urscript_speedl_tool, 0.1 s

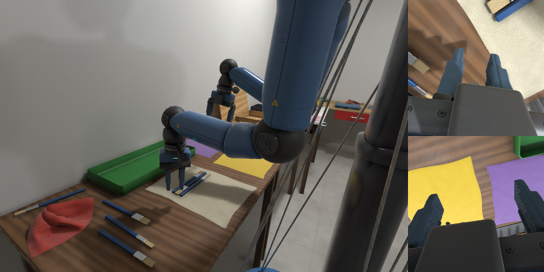R 74 233 930, -12 99 7, -83 -14 53, 94. L -79 379 612, 0 100 0, 98 0 21, 32. Base. Camera 456, 1 32 95, 100 -4 0

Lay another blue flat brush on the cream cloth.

speedl(in_tool([0.000, 0.000, 0.000, 0.00, 0.00, 0.00]), a=5) # right
rq_move(0) # right
speedl(in_tool([-0.118, -0.126, 0.004, -0.05, -0.04, -0.61]), a=5) # left
rq_move(169) # left
set_base([0.000, 0.000, 0.00])
